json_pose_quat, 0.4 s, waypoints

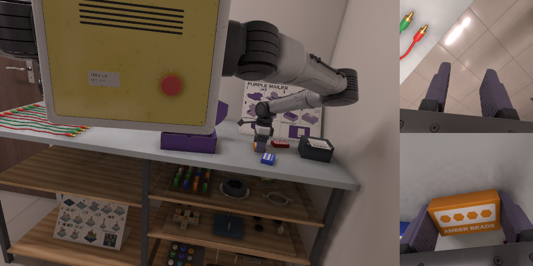R 471 -459 18, 0 0 -100, 98 -19 0, 76. L 372 344 161, 7 -16 -98, -92 -39 0, 40. Base. Camera -493 -80 415, 93 -10 -34, -7 -99 10
{"right": {"position": [0.471, -0.459, 0.018], "rotation": [0.000, 0.771, 0.637, 0.001], "gripper": 0.076}, "left": {"position": [0.372, 0.344, 0.161], "rotation": [0.049, 0.830, -0.551, 0.074], "gripper": 0.040}, "base": [0.000, 0.000, 0.000]}

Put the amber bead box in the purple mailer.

{"right": {"position": [0.470, -0.456, 0.034], "gripper": 0.071}}
